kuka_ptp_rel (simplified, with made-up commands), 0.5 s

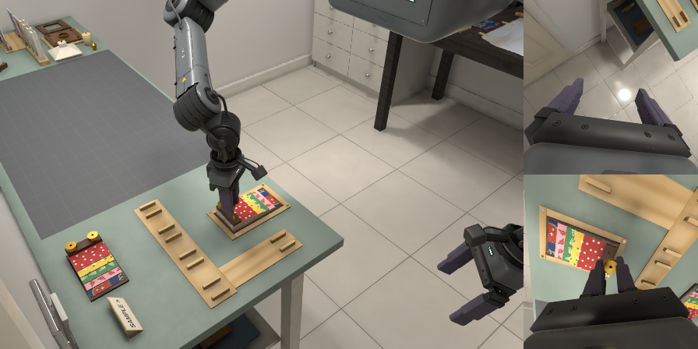R joints 43 36 -84 98 -70 -40 -159, 330 -157 83, 0 0 -100, 85 52 0, 22. L joints -43 100 -39 129 17 -15 -132, 199 347 173, 36 -32 -88, -69 -73 -1, 94. Torso joints 638. Base. Camera 730 524 830, -45 -62 -64, -80 60 -2

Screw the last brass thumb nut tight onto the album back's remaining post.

R: PTP_REL {A1 -1.93, A2 -1.03, A3 0.29, A4 -2.29, A5 2.21, A6 -1.10, A7 4.00}
R: GRIP(13.9)
